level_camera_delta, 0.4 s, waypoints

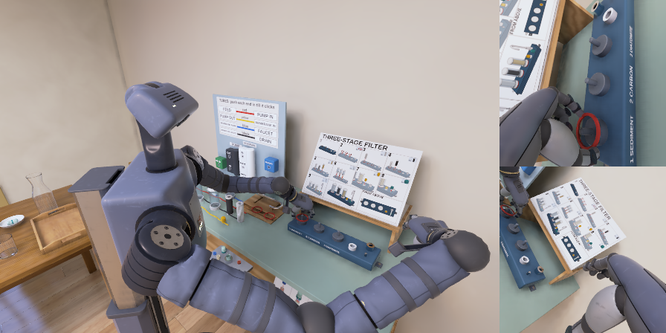R 426 482 516, 25 91 34, 12 -38 92, 96, tips 15 -12 123, 21 106 124, 4 106 125, -13 107 122, -28 104 102. L 213 670 918, 1 94 34, -100 0 5, 33, tips 15 -14 124, 15 -80 125, 6 -44 66, -10 -42 59, -21 -41 54. Base. Camera 742, -1 41 91, 100 3 0

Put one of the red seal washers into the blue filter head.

R500500500 L501504503501500500485t501495500i500506500m500500500r500500501l500501500 B500500500
